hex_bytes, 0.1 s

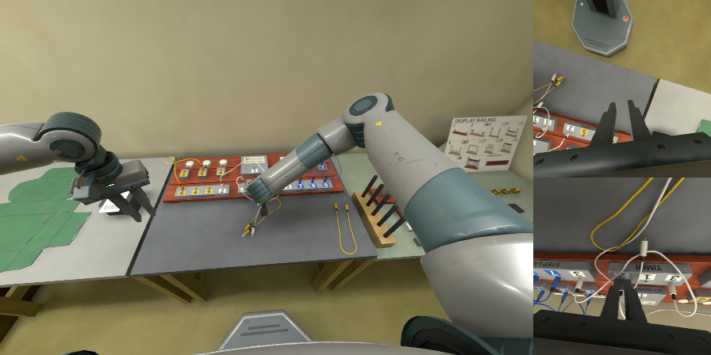R -1 608 531, 6 71 70, -99 -2 10, 11. L -347 442 272, 0 100 0, -87 0 -49, 26. Base. Camera 683, 0 73 69, 100 0 0

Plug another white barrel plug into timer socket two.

8087FC7E5800800800CC57E88927F1800800800CCD800800800
